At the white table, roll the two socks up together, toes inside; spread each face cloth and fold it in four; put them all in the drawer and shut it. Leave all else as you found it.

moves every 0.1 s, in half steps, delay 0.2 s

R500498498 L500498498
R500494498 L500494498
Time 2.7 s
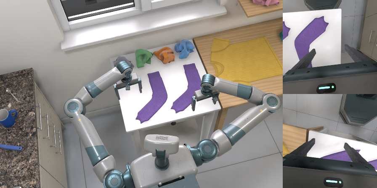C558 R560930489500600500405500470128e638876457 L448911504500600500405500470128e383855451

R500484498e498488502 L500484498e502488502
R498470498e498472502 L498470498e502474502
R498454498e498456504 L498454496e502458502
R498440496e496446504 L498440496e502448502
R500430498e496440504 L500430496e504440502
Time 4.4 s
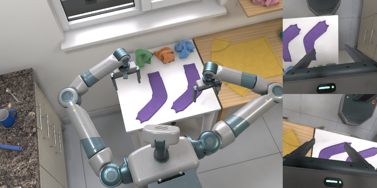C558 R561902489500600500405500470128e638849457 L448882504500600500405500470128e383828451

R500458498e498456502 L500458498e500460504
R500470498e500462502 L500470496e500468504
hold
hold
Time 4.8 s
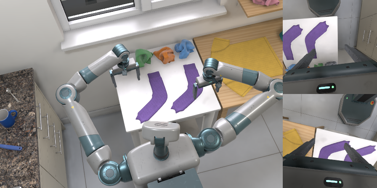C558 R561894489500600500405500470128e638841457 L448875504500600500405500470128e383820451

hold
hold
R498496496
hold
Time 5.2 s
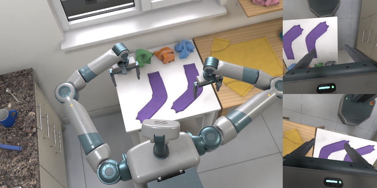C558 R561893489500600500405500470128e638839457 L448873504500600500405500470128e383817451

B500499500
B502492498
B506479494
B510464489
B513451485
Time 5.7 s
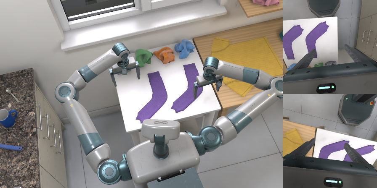C558 R561892489500600500405500470128e639839457 L449873504500600500405500470128e384817451

B515443483
B515441483
B514445483
B512453485
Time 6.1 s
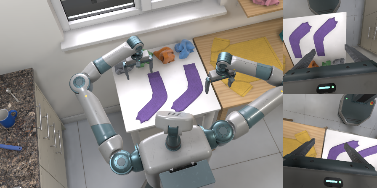C558 R582893497500600500403500474128e658839462 L471873516500600500403500474128e403817466

B509464489
B506479494
hold
hold
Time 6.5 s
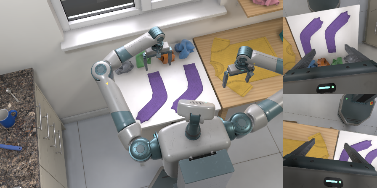C558 R606893504499600500402499478128e680838466 L495873528499600500402499478128e425817480

hold
hold
hold
hold
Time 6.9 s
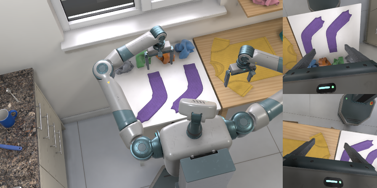C558 R606892504500600500402500478128e682838467 L496873529500600500402500478128e426817481

hold
hold
L497498496 E501500
R500498498 E517501
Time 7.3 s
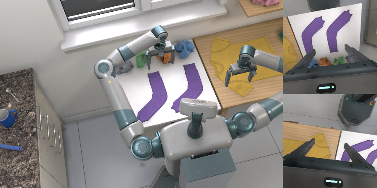C558 R608893505500600500402500479128e682839466 L497873529500600500402500478128e427817482

E544502
E573504
E589505
E581505
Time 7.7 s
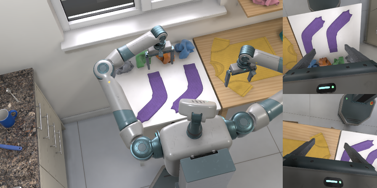C558 R608893505500600500402500478128e682839466 L497873529500600500402500478128e427817482

E554503
hold
hold
hold
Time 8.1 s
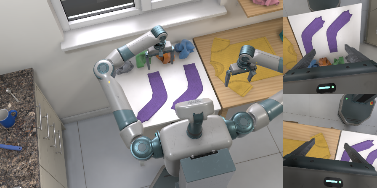C558 R608893505500600500402500478128e682839466 L497873529500600500402500478128e427817482

hold
hold
hold
R494500501500504500460 L499502496500500500460
R488504506500508500460 L502508492500498500460
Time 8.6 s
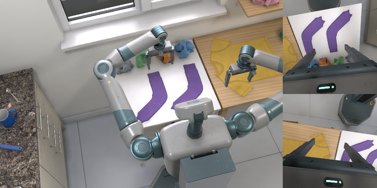C558 R608893505500600500402500478128e682839466 L497873529500600500402500478128e427817482

R478510517500514500460 L505518485500494500460
R469518530500522500460 L511528480500492500460
R455526543500532500469 L516540473500488500463
R445532553500542500500 L520550468500486500500
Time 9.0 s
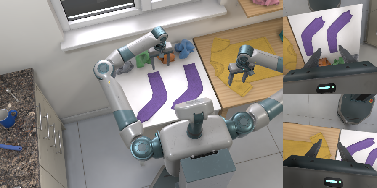C558 R606894506500600500401500483056e681838468 L498875528500600500403500477062e427818482

R437536562502546500500 L523558462500484500500
R434538563502548500500 L523560462500484500500
R434540565502548500500 L525560461500484498500
R434540565502550500500e437502570 L525560461500484498500
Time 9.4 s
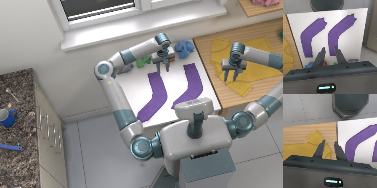C558 R597899516500600499400500506039e675839478 L501883523499600500405499469040e427821483

R434540565502550500500 L525560461500484498500
R432538565502548500500 L525560461500484500500
R434538565502548500500 L525560461500484500500e512528511
R434540565502548500500 L525560461500484500500e514528511
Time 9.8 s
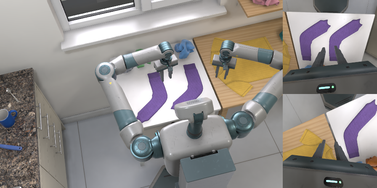C558 R587906526500600499406500533039e665839489 L505894517500600500408500461040e427826484

R434540563502548500500 L525560461500484500500e514530511
R434540563502548500500 L525560461500484498500e514534511
R434538565502548500500 L523560462500484498500e510532509
R434538565502550500500 L523560462500484498500e514534509
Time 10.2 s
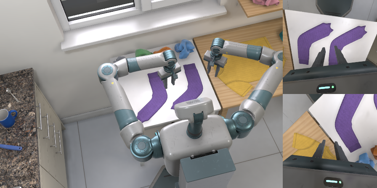C558 R576913537500600499418500557039e654841499 L510904511499600500412499452040e429830486

R434538565502550500500 L525560461500484500500
R434538565502550498500 L525560461500484500500
R434540565502548498500 L525560461500484500500
R434540565502548500500 L525560461500484498500
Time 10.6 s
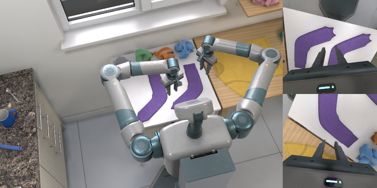C558 R566920548500600499437500578039e642845507 L514914506500600500417500444040e431835487

R434540565502548500500 L525560461500484498500
R436538564502548500500 L525558463500484500500
R442532557502542500500 L522552466500486500500
R451528546502536500500 L517544471500488500500
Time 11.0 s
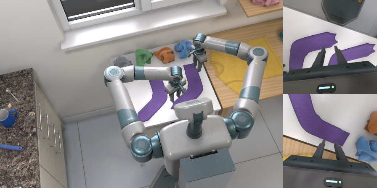C558 R555927559500600499461501592039e628849514 L518924500500600500422500437040e434842489

R464518533502526500500 L513532478500492498500
R477512521502516500500 L507520485500494500500
R488504509502508500500 L504510491
L501502494500498500500
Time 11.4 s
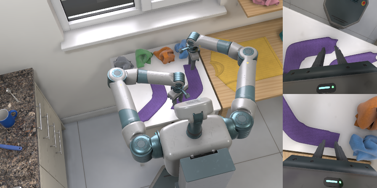C558 R548932567500600499480501598039e617852517 L521931495500600500427500432040e438848490

R498498500
hold
R498498498
hold
hold
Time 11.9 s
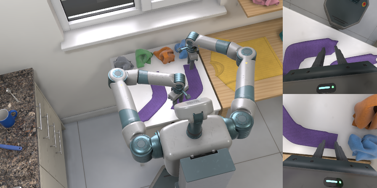C558 R547932568500600500482500598039e615853518 L521932495500600500427500431040e438849490

hold
R499496496
L499498496
R499494496
hold
L498498498
hold
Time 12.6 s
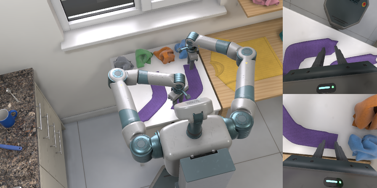C558 R547932568500600500482500598039e615853518 L521932494500600500427500431040e438849490

hold
R498500498
R498502498 L498502498
R498506498 L498506498
R500510498 L498510498
R500514498 L498514498
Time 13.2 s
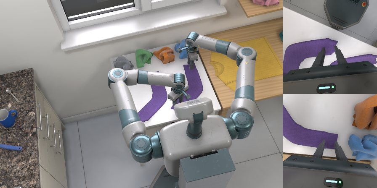C558 R547932568500600500482500598039e615853518 L521932494500600500427500431040e438849490

R499518496 L498518498
R498520498 L500522498
R498522498 L500524498
R498520498 L500520498
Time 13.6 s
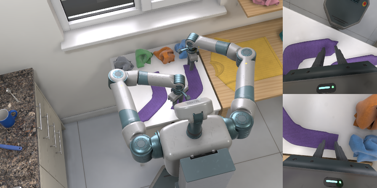C558 R547935568500600500482500598039e615854518 L521935494500600500427500431040e438850490

R498516498 L498516498
R498510498 L498510498
R499508496 L498508498
hold
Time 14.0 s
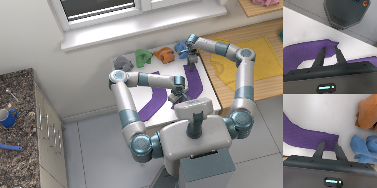C558 R547938568500600500482500598040e614856518 L521938494500600500427500431039e439853490

hold
R500508498500500500497 L498508498500500500497
hold
R500508498500500500497 L498508498498500500497
hold
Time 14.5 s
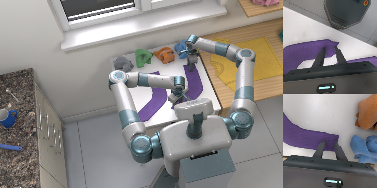C558 R547938568500600500482500598037e614856518 L521938494500600501427501431037e438853490

R501508496498500498497 L498508498498500502497
hold
R501508496498500500497 L497508497500500502497
R501508496500500500500
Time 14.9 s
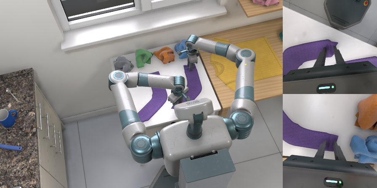C558 R547938568500600501482499598032e614856518 L522938495501600500427501431032e438853490

R501508496500500500497 L497508497500500500497
hold
R501508496498500500497 L497508497498500500497
hold
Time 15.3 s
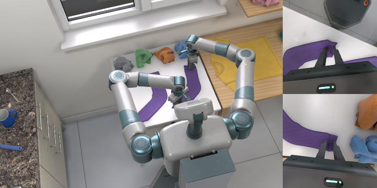C558 R547938568500600501482499598026e614856518 L522938495500600501427501431027e439853490

R500508498498500500497 L497508497498500502497
hold
R501508496500500498497 L497508495500500502497
hold
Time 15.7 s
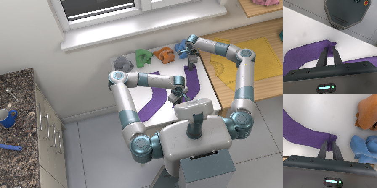C558 R547938568499600500482500598021e614856518 L522938495501600500427501432022e438853490

R501508496500500498497 L497508495500500500497
hold
R501508496498500500497 L497508495498500502497
hold
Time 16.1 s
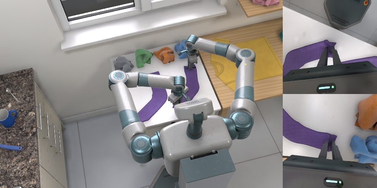C558 R547938568500600501482499598017e614856518 L522938495500600501427501432017e438853490

R501508496498500500497 L498508498498500502497
hold
R500508498500500500497 L497508495500500500497
hold
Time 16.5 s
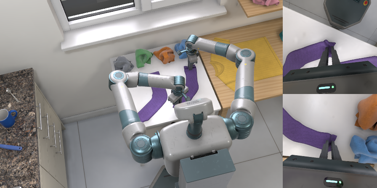C558 R547938568500600500482500598012e614856518 L522938495500600500427500432012e439853490

R500508498500500500497 L497508495500500500497
Le502498500
hold
R501506496
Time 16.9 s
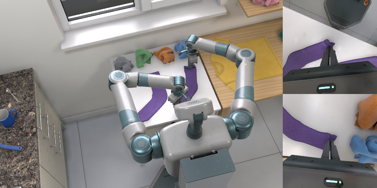C558 R547938568500600500482499598005e614856518 L521938495500600501427501432004e438853490

hold
L499506496
hold
hold
hold
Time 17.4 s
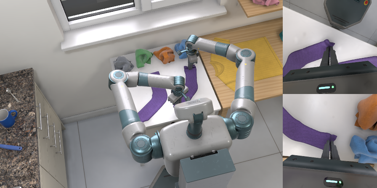C558 R547938568500600501482499598005e614856518 L522938495501600501427501432004e439852490

R501504496 L497504497
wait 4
R501498494 L500498498
R502492490 L502492500
R502478484 L503478505500498502497
R499462477 L505462507
R488440473 L502442509
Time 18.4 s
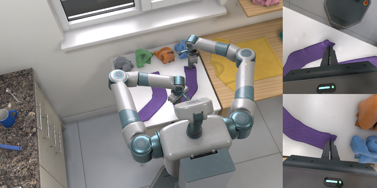C558 R547938567500600500482500598005e615856518 L522938495500600500427501432003e439852490

R476428470 L494430507500500500508
R459424472e475458509 L475426501
R446432475498498500500 L454432494
R433442479 L436442485498498500500
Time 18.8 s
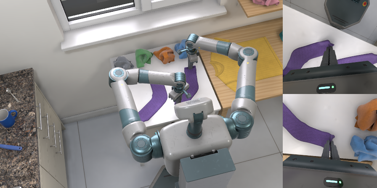C558 R546930564500600501482499598005e617852517 L522930496500600500428500431003e439847491

R427452479 L425454479
R419468479500496500500 L417470475500496500500
R415482479 L415482475500496500500
R411492478500496498500 L414492474500496500500e418490455
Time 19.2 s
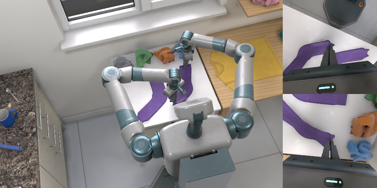C558 R536920561500600500481500598005e610846519 L514920495500600500428500431003e430841487

R409496477500496500500 L415498475500496500500
R409498477500496500500 L417500475500496502500
R409498477502496500500 L420498474500496502500
R408498479502496500500 L422498474500496502500
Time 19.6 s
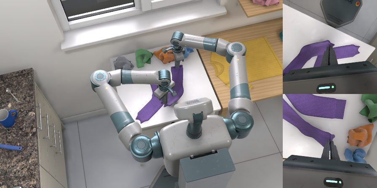C558 R522918558500600500479500598005e599845521 L500918491501600500429501429003e416839480

R410498480 L424498475
R420498482500496500500 L431500478500496500500
R432498485 L445500481
R451498489 L462500485
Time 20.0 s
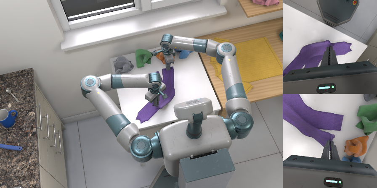C558 R507918555500600500477500597005e585845521 L487918488500600501431500428003e404838472

R469498491 L476498490
R487498495
hold
hold
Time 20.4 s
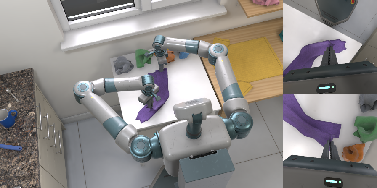C558 R497918553501600500476500597005e576846521 L479918485500600501432501427003e397839466

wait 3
R504500499 L504500499
hold
hold
L502498498
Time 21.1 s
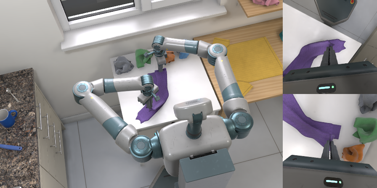C558 R497918552501600500476500597005e575846521 L478918485500600500432500427003e397839465

R502498498
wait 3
R497498497 L497500497
R491500496 L493502496
R481506494 L481508494
R471514491 L474514490
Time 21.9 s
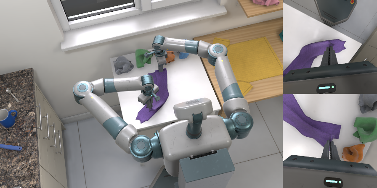C558 R497918553500600500476500597005e576846521 L478918485500600500432500427003e397839465

R466530488 L464530488
R462544487 L462544487
R468558489 L467558491e477532476
R475564492 L475564492
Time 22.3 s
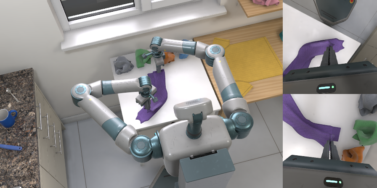C558 R493920552500600500476500597005e572847520 L474921484500600500432500427003e393841462

R485560495 L485560495
R493552496 L491552496
R497536497 L497536497
R500524498 L500524498
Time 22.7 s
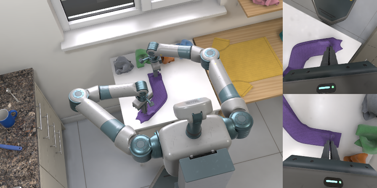C558 R488930550501600500476501597005e566853519 L469931483500600500432500427003e390846458

hold
L502504498
hold
hold
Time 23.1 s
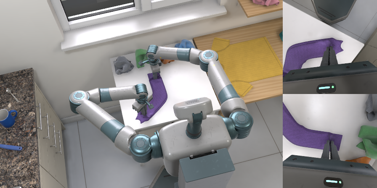C558 R487936550501600500476500597005e565856518 L469936483500600500432500427003e390850458

R502500498
hold
hold
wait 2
R502498498500500500540 L500498498500500500540
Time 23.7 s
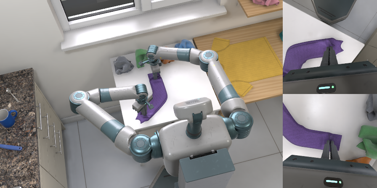C558 R487936550501600500476500597005e565856518 L469936483500600500432500427003e390850458

R502498500 L499498496500500500540
R501498504 L497498493500500500540
R498498508 L496498491
R497498514 L494498488
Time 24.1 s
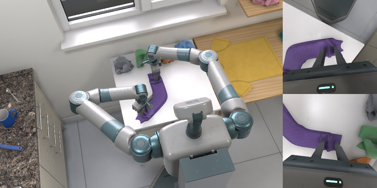C558 R487936551501600500476500597045e565856518 L468936483500600500432500427043e390850458

R496498516 L491498486
R498496516 L489498485
R499494514 L487496483
R500490510 L489492485
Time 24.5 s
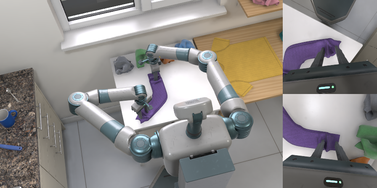C558 R486936553501600500476500597045e563856518 L467936481500600500432501427045e388850456

R501486504 L491486486
R502482500 L494482488
R502480498 L496478491
R502478498 L497478493
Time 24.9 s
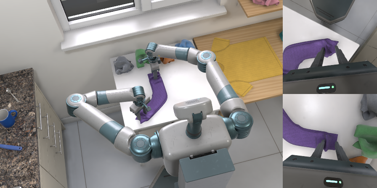C558 R486935555501600500476500597045e562856518 L465935479500600501432501427045e386850454

R502476498 L497478495
R502478500 L499480496
R502480500 L499482496
R502486498 L501486496
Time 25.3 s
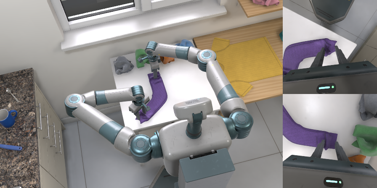C558 R486932555501600500476500597045e562854518 L464932478500600501432501427045e385848452

L502490498
R503494497
R502496498
hold
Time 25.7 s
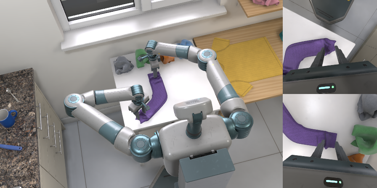C558 R486930555501600500476500597045e562852518 L464930478500600500432501427045e385846452

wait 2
R503498497500500502476
R503498495
R504500491
R505500487
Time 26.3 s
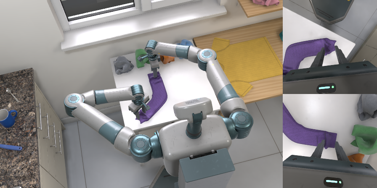C558 R486929555501600500476500597044e562852518 L464930478500600500432500427045e385846452

R506502481
R507506479
R506510481
R505514485
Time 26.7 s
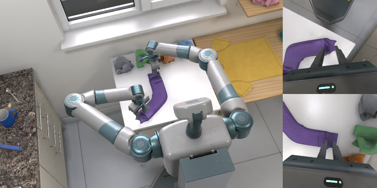C558 R486930553500600500476500597021e564852518 L464930478500600500432500427045e385846452

R504518491
R503522495
R503522497
R502522498
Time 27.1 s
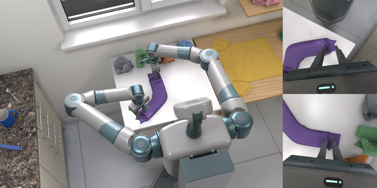C558 R487932551500600500476500597021e566854519 L464930478500600500432500427045e385846452

R502520498
R502516498
R502512498
hold
